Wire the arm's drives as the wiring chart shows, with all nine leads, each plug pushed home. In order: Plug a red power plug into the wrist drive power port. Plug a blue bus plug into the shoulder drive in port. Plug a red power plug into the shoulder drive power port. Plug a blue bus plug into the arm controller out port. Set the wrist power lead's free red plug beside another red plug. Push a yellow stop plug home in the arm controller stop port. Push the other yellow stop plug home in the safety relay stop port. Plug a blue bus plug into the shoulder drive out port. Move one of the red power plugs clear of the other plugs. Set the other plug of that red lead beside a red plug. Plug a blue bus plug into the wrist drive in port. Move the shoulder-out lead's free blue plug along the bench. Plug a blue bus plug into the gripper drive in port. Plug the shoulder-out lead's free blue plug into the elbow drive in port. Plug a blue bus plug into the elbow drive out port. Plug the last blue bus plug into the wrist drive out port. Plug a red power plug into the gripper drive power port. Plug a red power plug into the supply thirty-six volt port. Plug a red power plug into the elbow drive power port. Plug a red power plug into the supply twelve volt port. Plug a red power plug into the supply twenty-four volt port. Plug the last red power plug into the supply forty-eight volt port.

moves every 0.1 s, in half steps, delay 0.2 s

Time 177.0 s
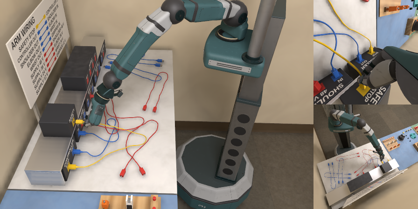C542 R424717467432567529501540409000t516539625i516553626m506544565e515612512

Ri506470484m500501499
R483496503499502502500
hold
hold
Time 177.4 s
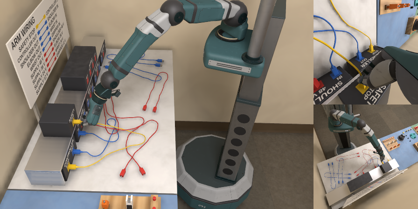C542 R422717467432567529501541409000t516539625i516554626m506544563e515613512

R497502501500500500500
hold
hold
hold
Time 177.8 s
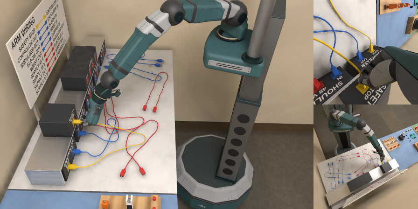C542 R422717467432567530501541409000t516539624i517554626m506545563e515613512

hold
R499500502500500500500
hold
hold
hold
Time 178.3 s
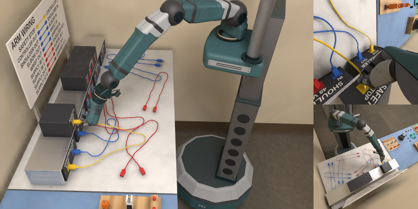C542 R422717467432567530501541409000t516539624i516554626m506545563e515613512

R500500500
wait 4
Rt502522490i504477489m500500502
Rt500504497i501496497m500500504
Rt499489500i498514500m500500508
Rt499485500i498516499m500500506
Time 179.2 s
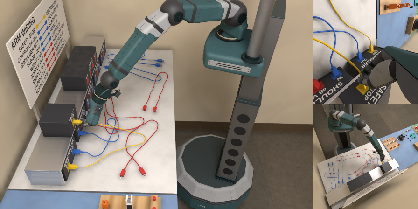C542 R422717467432567529501541409000t516539624i517554626m506545564e515613512

Rt499484500i498517499
Rt500492500i499507499m500500502
Rt500498500i500501500m500500502
R502498501m500500502
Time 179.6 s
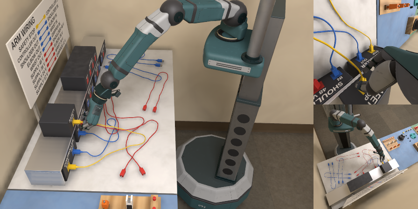C542 R422717467432567529501541409018t515524624i515570625m506545571e515613512

R518490502499498502500m500500502
R537478502501496503500
R554464512499498502500
R562456529497504498500m500499501
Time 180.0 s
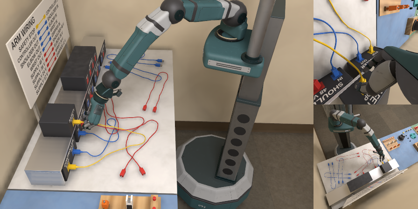C542 R425716467431567529501540409018t515524624i515570625m506544573e515611512

R559470556497512493500
R552494577494518491500
R547510588494522491500
R547514593494524491500
